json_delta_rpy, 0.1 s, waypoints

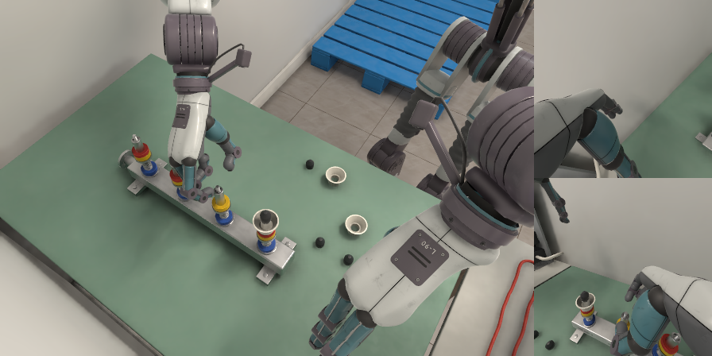R 720 -92 189, -13 39 -91, 94 34 1, 29, tips 24 24 133, 25 92 135, 9 55 93. L 729 242 322, 0 0 -100, -100 0 0, 119, tips 21 13 152, 30 -130 154, 6 -130 154. Base. Camera 900 271 794, -35 -43 -83, -77 64 -2

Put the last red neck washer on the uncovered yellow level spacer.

{"right": {"position": {"x": -35.0, "y": 40.3, "z": 24.2}, "rotation": {"roll": -0.1, "pitch": 0.5, "yaw": 8.8}, "thumb": {"thumb_x": 0.1, "thumb_y": 0.1, "thumb_z": -0.1}, "index": {"index_x": -0.2, "index_y": -0.1, "index_z": 0.0}, "middle": {"middle_x": 0.0, "middle_y": 0.1, "middle_z": -0.7}}, "left": {"position": {"x": 0.4, "y": 0.2, "z": 0.2}}, "base": {"forward": 0.4, "left": 0.4, "turn_left": 0.0}}
